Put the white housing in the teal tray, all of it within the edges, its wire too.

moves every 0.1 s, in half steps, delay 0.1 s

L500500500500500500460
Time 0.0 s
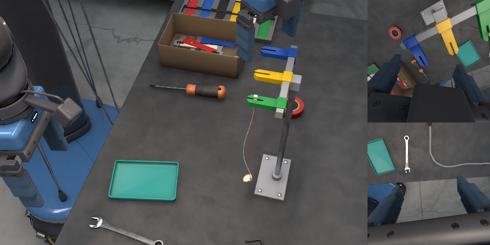C551 R443641342509599488486490402094e393614408 L529639406500600500420500440094e484606467

L494498494498494492460
L487496482494486481460
R498498501 L481496474490480474460
L480494472489480472460
L481496474489480472467
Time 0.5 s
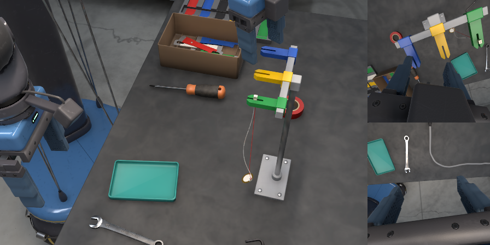C551 R443641342509599488486490402094e393614408 L526639401518598495429509430047e476611467

L482496473487480473500
L482496473485480474500
L482498473484480472500
L484498472482482473500
L482496473481482474500
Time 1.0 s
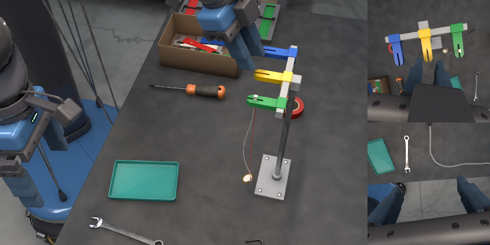C551 R443641342509599488486490402094e393614408 L521638393544589487447514416024e465618468

L482498473481482474500
L482498473481484474500
L482500473481484474500
L484500472479484475500
L484500472477486476500
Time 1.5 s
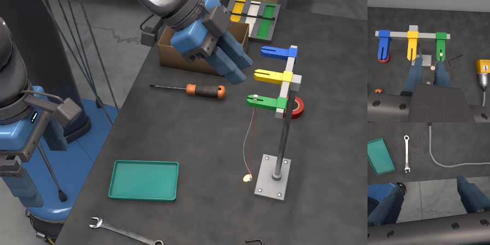C551 R443641342509599488486490402094e393614408 L516638386567572481465508407024e456622469

L484498472477486476500
L486498480483490482500
hold
hold
L501500502
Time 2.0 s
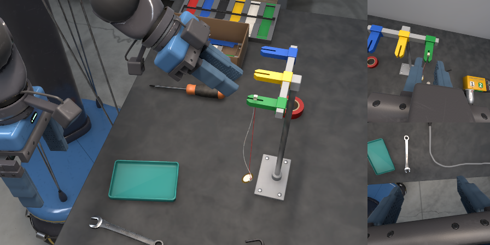C551 R443641342509599488486490402094e393614408 L514637381577560478472500404024e452623470

hold
hold
L501500502
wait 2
L503500501
L515504498499500498500
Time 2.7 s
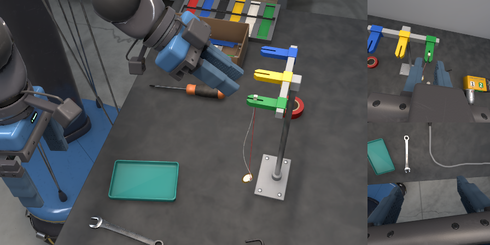C551 R443641342509599488486490402094e393614408 L514638382577560478472500404024e452623470

L530508492
L535510489499500498500
L534512490
L527510491499500498500
L518508495
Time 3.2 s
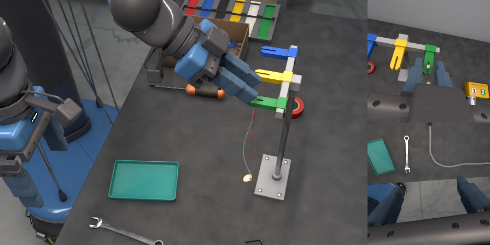C551 R443641342509599488486490402094e393614408 L523641379578559478473500404024e456621468

hold
L501498502
L500498500500500500476
L500500500
hold
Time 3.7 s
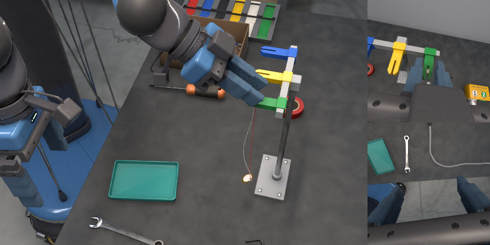C551 R443641342509599488486490402094e393614408 L524641379578559478473500404024e456621467

hold
hold
hold
hold
hold
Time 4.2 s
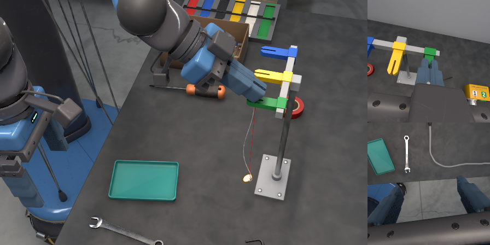C551 R443641342509599488486490402094e393614408 L524641379578559478473500404004e456621468

hold
hold
L500498500
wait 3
L492476502500506500500
L486454503500512500500
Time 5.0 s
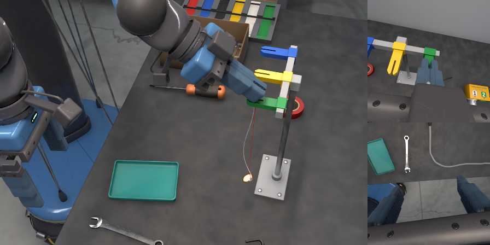C551 R443641342509599488486490402094e393614408 L524641379578559477472500404004e456621468

L480454505500516500500
L474466508500520500500
L465484508502526499500
L459500509503532501500
L451508512501538502500
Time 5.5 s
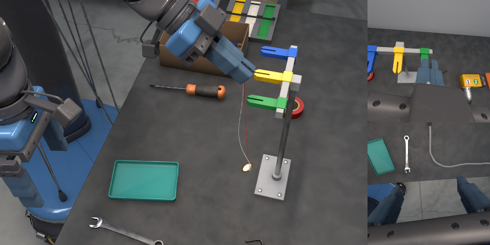C551 R443641342509599488486490402094e393614408 L516632380571559463453501412004e454627475

L445514513501542502500
L437518515503548501500
L432516513502554499500
L428516511501556502500
L425516510501556502500
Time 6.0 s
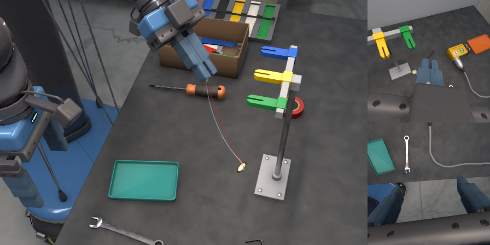C551 R443641342509599488486490402094e393614408 L499636384547561436419502442004e450637491

L425518506503556501500
L426518503503556501500
L425518501504558502500
L424518500504556502500
L430518498501552502500
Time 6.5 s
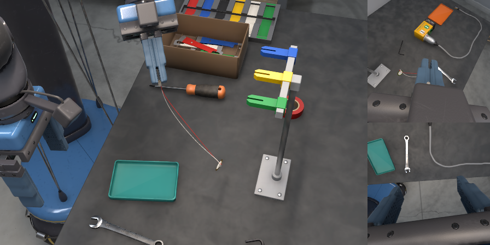C551 R443641342509599488486490402094e393614408 L478641385508563423400502492004e449639498

L437518499501548502500
L446516498503540501500
L453516499503534501500
L461518499501530502500
L468518500501524502500
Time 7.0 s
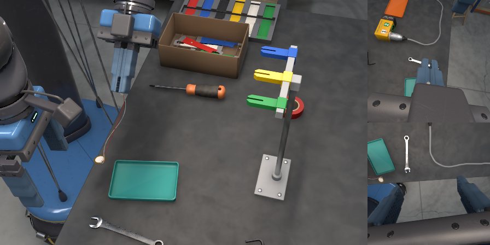C551 R443641342509599488486490402094e393614408 L462646385477564427405501531004e450639497

L478516501501518502500
L485514502501512502500
L491510500500506500500
hold
hold
